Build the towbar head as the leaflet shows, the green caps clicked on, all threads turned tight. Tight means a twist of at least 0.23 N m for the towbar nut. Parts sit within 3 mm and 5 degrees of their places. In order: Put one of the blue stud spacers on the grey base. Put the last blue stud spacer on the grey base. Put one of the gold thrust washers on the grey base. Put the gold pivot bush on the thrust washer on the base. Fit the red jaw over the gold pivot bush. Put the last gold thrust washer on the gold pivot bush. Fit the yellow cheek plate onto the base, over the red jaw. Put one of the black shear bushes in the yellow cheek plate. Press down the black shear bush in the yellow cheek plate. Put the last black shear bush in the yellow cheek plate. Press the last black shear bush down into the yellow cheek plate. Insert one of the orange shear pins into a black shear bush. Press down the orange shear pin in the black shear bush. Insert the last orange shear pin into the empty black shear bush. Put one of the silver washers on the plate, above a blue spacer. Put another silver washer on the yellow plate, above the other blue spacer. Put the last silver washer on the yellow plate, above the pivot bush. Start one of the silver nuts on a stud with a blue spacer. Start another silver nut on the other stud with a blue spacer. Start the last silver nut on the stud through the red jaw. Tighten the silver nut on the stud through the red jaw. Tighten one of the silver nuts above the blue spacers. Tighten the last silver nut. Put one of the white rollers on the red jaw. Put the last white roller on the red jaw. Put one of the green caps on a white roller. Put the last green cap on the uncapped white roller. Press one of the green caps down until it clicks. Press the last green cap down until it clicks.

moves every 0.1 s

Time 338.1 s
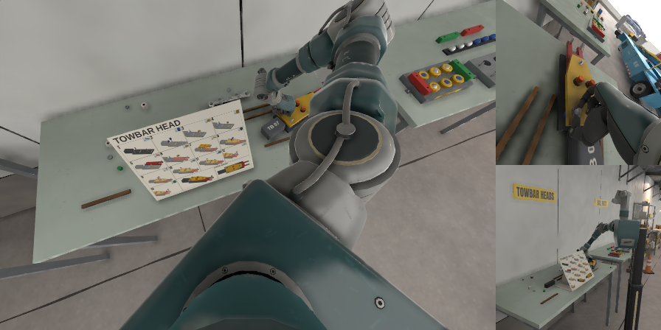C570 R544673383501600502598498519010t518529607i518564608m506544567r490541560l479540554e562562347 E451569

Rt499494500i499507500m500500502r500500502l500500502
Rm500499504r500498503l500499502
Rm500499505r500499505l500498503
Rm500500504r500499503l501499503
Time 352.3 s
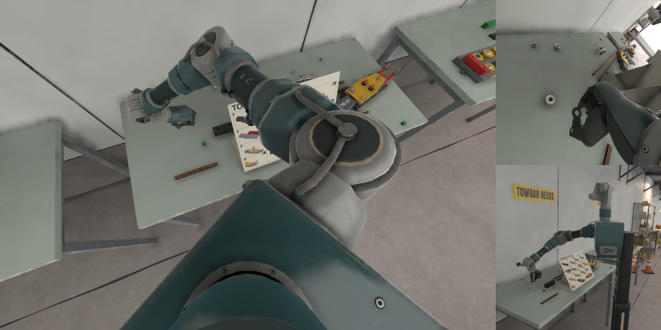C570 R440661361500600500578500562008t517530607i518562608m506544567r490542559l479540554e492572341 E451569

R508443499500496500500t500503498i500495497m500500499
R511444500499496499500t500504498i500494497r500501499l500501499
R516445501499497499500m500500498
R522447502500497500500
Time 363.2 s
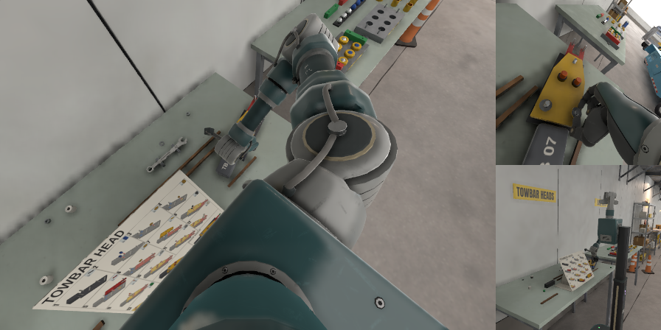C570 R499672335489599503558504582008t517530607i518562608m506544565r490542558l478541552e541574351 E451569

R500507499
R500504498
R500502498
hold
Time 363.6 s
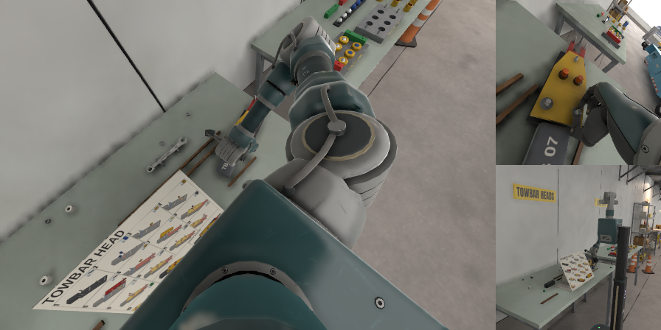C570 R499674335489599503558504581008t517530607i518562608m506544565r490542558l478541552e539575350 E451569

hold
Rt499503498i501496498
Rt500501499i501498499
Rt500499500i500501500
Rt500498500
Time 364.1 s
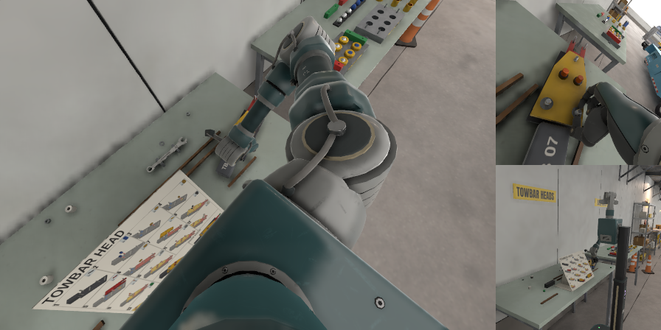C570 R499674335489599502558504581009t517530607i518563608m506544565r490542558l478541552e539575350 E451569

Rt500497500i499502500
Rt500494500i499506500m500499503r500500502l500500502
Ri499507500m500500506r500500503
Rm500500506r500500504l501498503
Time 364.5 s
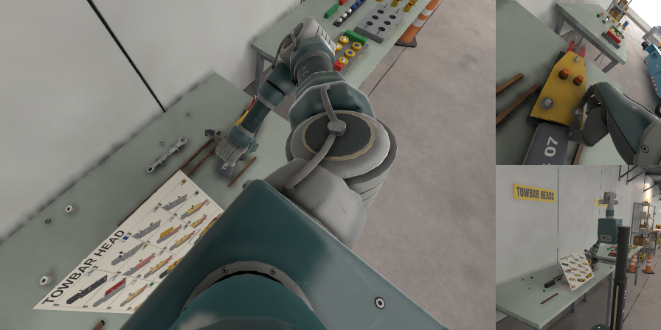C570 R499674335489599502558504581017t517524607i517569608m506544569r490542560l478541554e539575350 E451569

Rm500500506r500500503l501498503
Rl500500503
Rm500500503r500500502l500500503
Rr500500502
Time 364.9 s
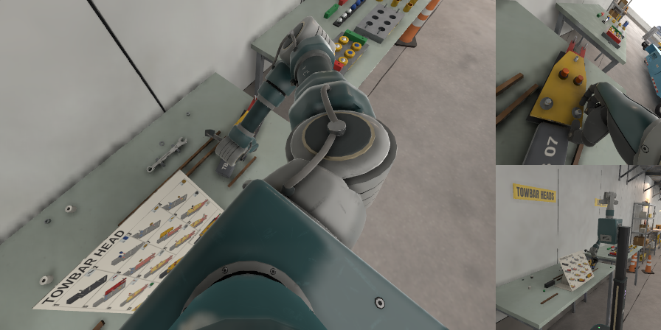C570 R499674335489599502558504581019t517523607i517570608m506544574r490542563l478540558e539575350 E451569

R499497499m500500501
R495486501500498500500r500499501l500499501
R489476505500495499500r500499501
R474481513500491499500
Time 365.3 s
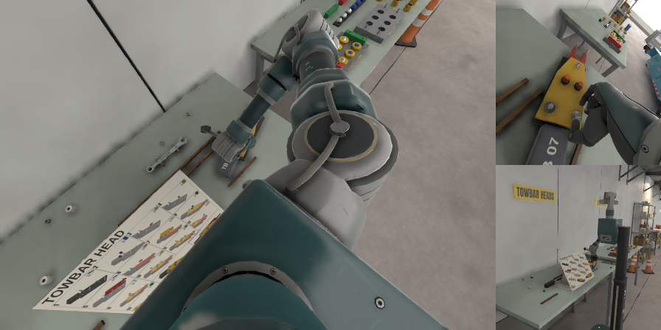C570 R495667337490599502554504584019t517523607i517570608m506544574r490541565l478539559e540572351 E451569

R459493521500488498500r500499501
R451502525500486498500
R450504525500485498500r500499501
R452504523500485499500e470495501
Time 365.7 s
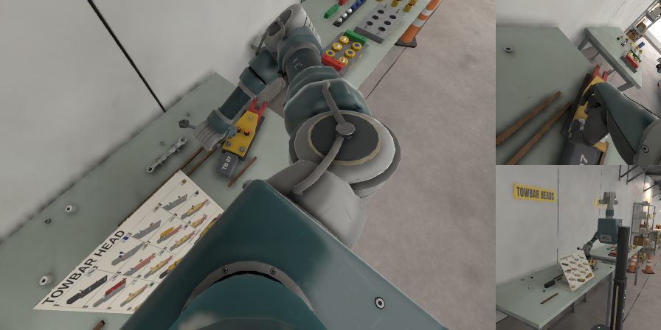C570 R476668347493600500535503593019t517523607i517570608m506544574r490540566l478539559e530570352 E451569

R451504520500485499500e468497499
R449504516500485499500
R447504512500486499500
R446504508501486499500
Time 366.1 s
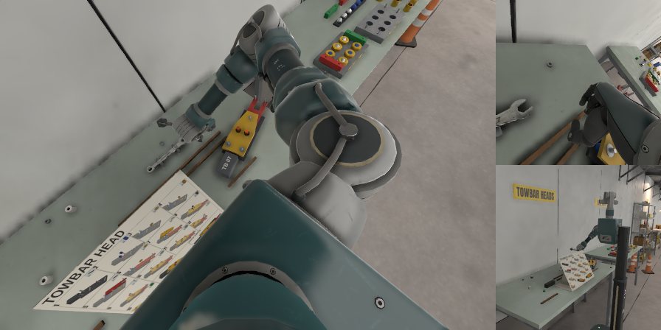C570 R454670354495600498515503599019t517523607i517570608m506544574r490540566l478539559e516570351 E451569

R446504503501485499500
R446504497501485499500
R446504493501485499500
R446504489501485499500
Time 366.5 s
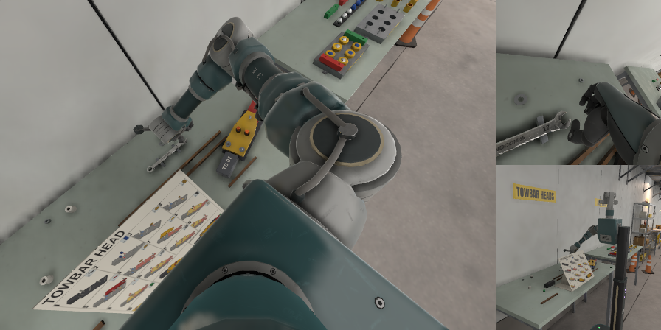C570 R431672353498600498493501600019t517523607i517570608m506544574r490540566l478539559e500573345 E451569

R447505487501485499500
R448506487501486499500
R451507488501487499500
R464512490501489499500
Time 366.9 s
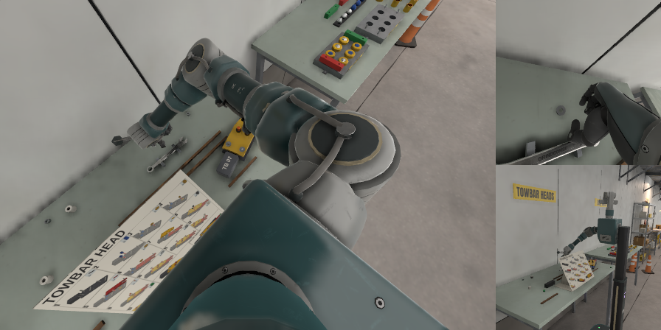C570 R410675349500600499473501596019t517523607i517570608m506544574r490540566l478539559e485577336 E451569

R479516493501492500500
R492512497
R498505499
hold
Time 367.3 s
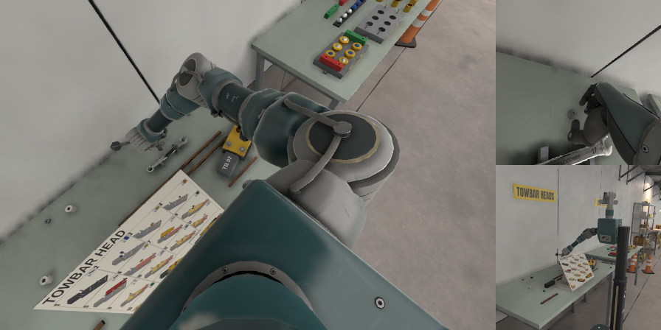C570 R406679348500600500468500595019t517523607i517570608m506544574r490540566l478539559e481581331 E451569

R501500498500499500500
hold
hold
hold
R500505500
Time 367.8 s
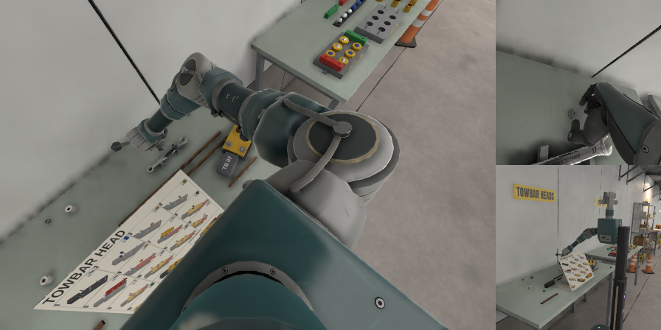C570 R406679348500600500468500595019t517523607i517570608m506544574r490540566l478539559e481581331 E451569

R500511501
R500513499
R500510499
R500508499
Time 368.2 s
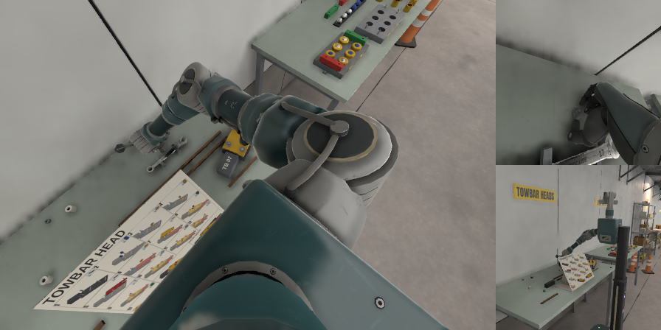C570 R406684348500600500468501595019t517523607i517570608m506544574r490540566l478539559e480584329 E451569

R501506499
hold
hold
Rt500503500i500498501
Rt500505500i500496501
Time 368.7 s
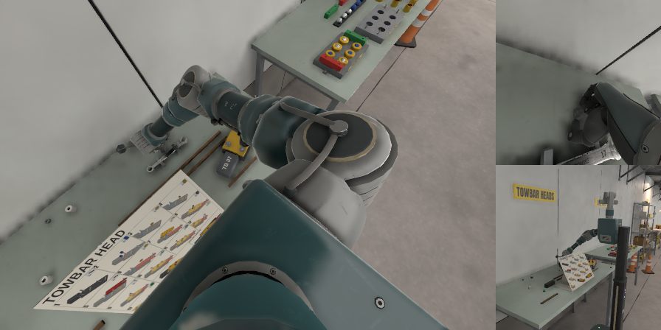C570 R406685349500600500468500595017t517524607i517569607m506544574r490540566l478539559e480585328 E451569

hold
Ri500495501
Ri500495500
Rt501502499i501495500
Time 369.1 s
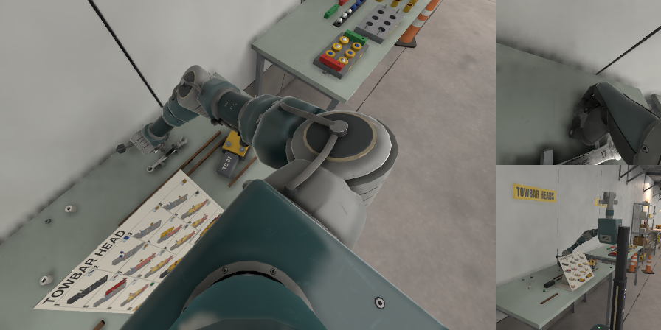C570 R406685349500600500468500595010t517528607i518564607m506544574r490540566l478539559e480585328 E451569

Ri501495500
Rt500503500i500496501
Rt499500500i500499500
Rt500503498i500498498m500500497r500501498l501501498
Rt500503498r500500497
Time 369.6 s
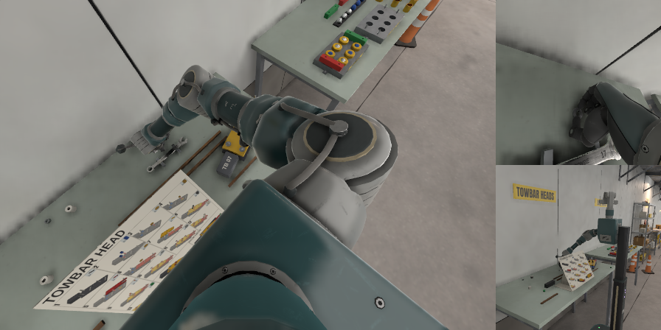C570 R406685349500600500468500595009t517529606i518562607m506544574r490540566l478539559e480585328 E451569

Rt501504499i501495499m500500497r500500497l501501497
Rt500503499i501495499m500500497r500500497
Rm500500497r500500497l500500498
Rm500500497r500500497l500500498
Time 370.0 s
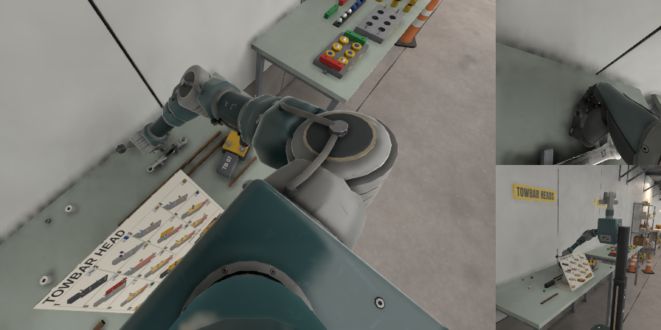C570 R406685349500600500468500595008t518530607i518563608m506544569r490540562l479540556e480585328 E451569

hold
Rm500500497r500501497l500501498
hold
hold
R501498498m500501498r499501499l500501499
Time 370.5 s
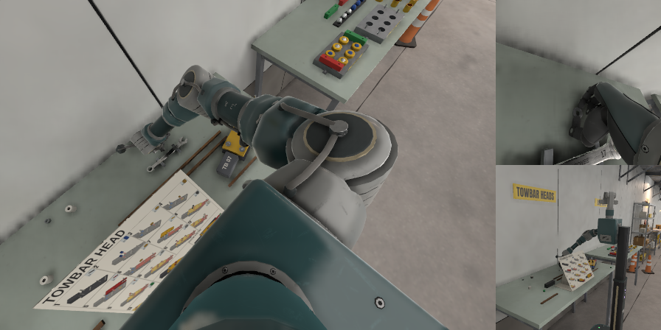C570 R406685349500600500468500595008t518530607i518563608m506544566r490541558l479541553e480585328 E451569

R501496498
R500493499
R500489499
R503484499500502500500
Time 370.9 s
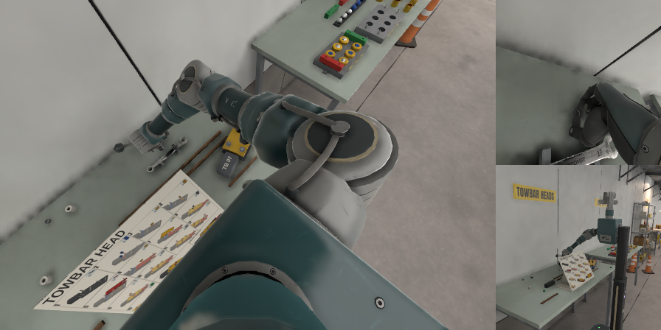C570 R406682348500600500468500595009t518530607i518563608m506545564r490542558l478542553e481583329 E451569

R508480501500504500500
R523480505501509500500
R539483509500513500500
R550487512500515500500
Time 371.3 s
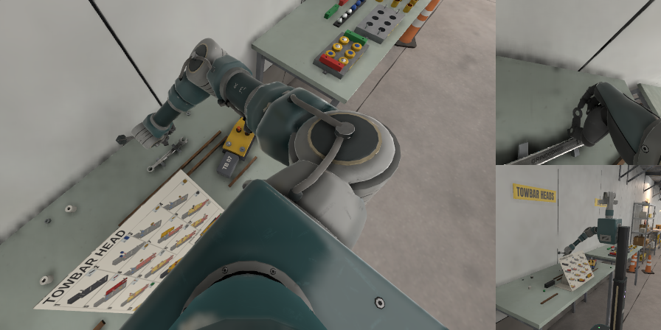C570 R418675352500600500482500598009t518530607i518563608m506545564r490542558l478542553e487577337 E451569

R552490512500515500500
R552492511500515500500
R552492511500515499500e531489517
R552492512500515499500
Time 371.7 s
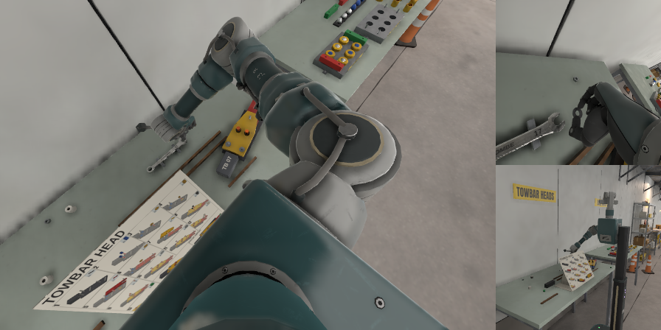C570 R439671357500600500504500600009t518530607i518563608m506545564r490542558l478542553e501573346 E451569

R551492512500515499500
R552493512500516499500
R552492512500516500500
R552492512500515500500
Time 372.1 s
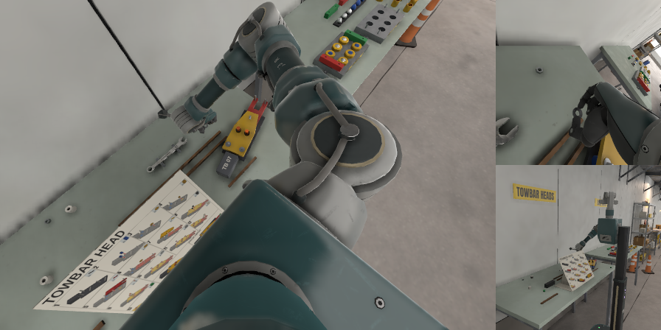C570 R461668363499600500526500596009t518530607i518563608m506545564r490542558l478542553e516569351 E451569

R552492512500515499500
R551492512500515499500
R551492512500515500500
R552492512501515500500
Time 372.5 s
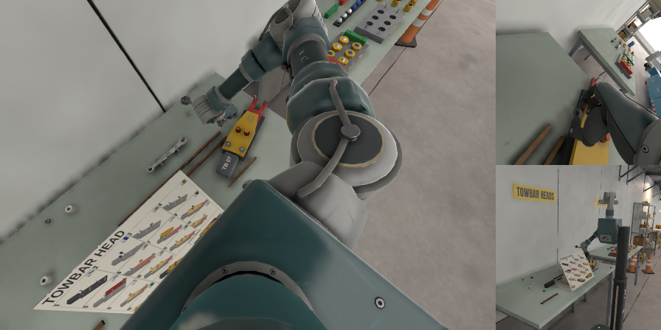C570 R483665368499600500547501588009t518530607i518563608m506545564r490542558l478542553e533565353 E451569

R552492511501516499500
R551493511500515499500
R547496511500514500500e532490496
R536505508500511500500e518496497
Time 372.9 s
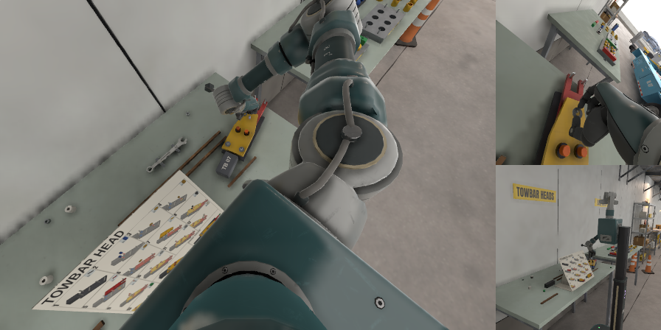C570 R503663374499600500564500577009t518530607i518563608m506545564r490542558l478542553e548561352 E451569

R521513504500508499500e506505498
R509511500500504499500e500507499
R502504499e499502500
hold
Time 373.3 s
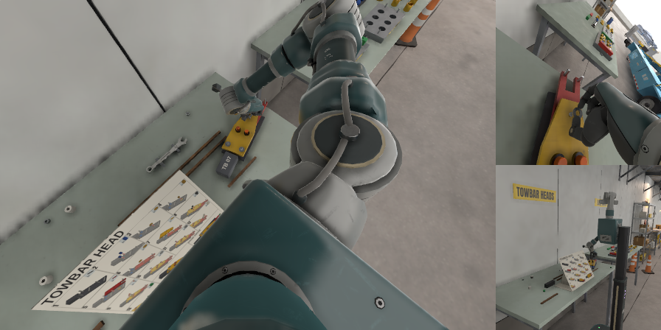C570 R507667374500600500568500573009t518530607i518563608m506545564r490542558l478542553e550563351 E451569

hold
hold
hold
R500502500502500502500
R501504500503500504500
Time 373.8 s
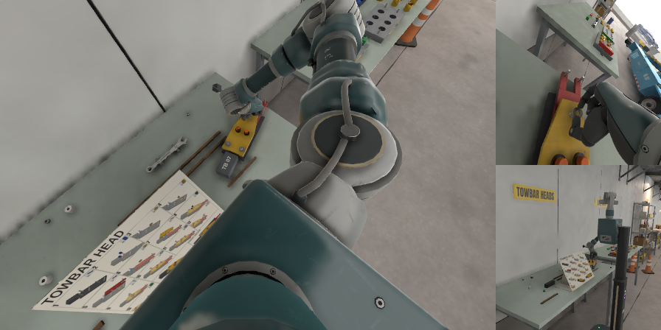C570 R507668375498600501568500573009t518530607i518563608m506545564r490542558l478542553e550563351 E451569

R501504499
R501503499501500502500i501494497
R500502499
R500502498
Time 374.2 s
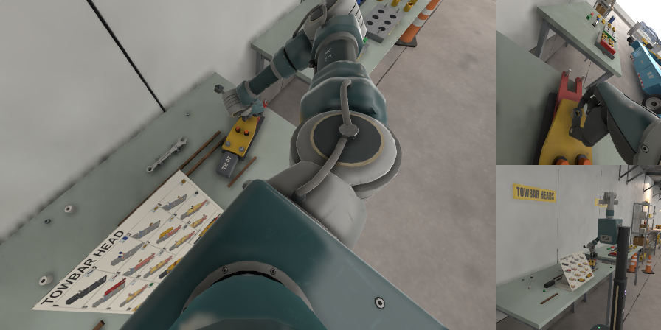C570 R507669375496600503568501573009t518530607i518562608m506545564r490542558l478542553e551563351 E451569

R500502498
R500503499
R500506499
R500509498
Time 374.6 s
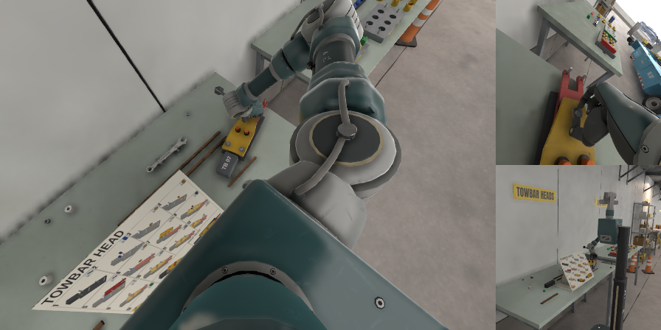C570 R507672375496600503568501573009t518530607i518562608m506545564r490542558l478542553e549564351 E451569

R500508498
R500504499
R500501499
hold
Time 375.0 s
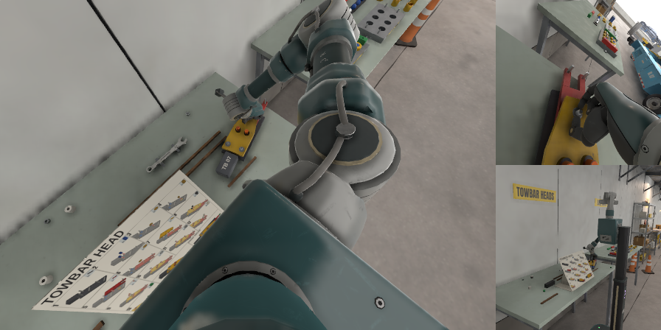C570 R507673375496600503568501573009t518530607i518562608m506545564r490542558l478542553e548566351 E451569

hold
Rt499501499i500497499
Rt499500500i500499500
Rt500499500i500501500
Rt500498500i500502500
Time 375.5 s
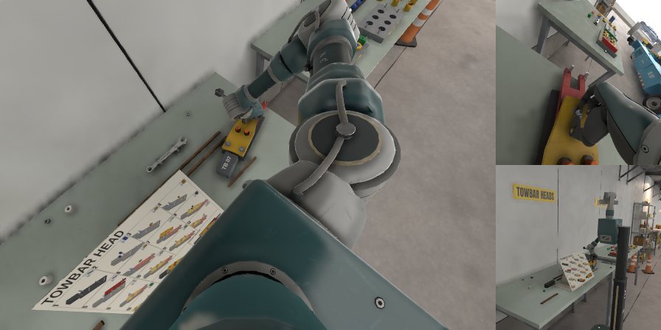C570 R507673375496600503568501573009t518529607i518563608m506545564r490542558l478542553e548566351 E451569

Rt500497500i500503500
Rt499495500i499506500m500499504r500500502l500499502
Rm500500506l501497503
Rm500500506r500499506l501498503
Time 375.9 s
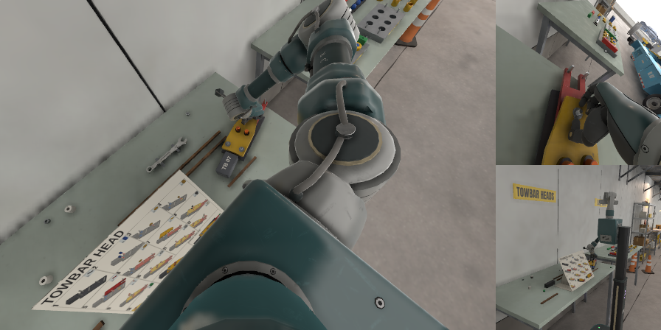C570 R507673375496600503568501573017t517524607i517569608m506544569r490541560l478540555e548566351 E451569

Rm500500506l500500502
Rr500499505l500500502
Rr500500502
Rm500500501r500500502l500500502
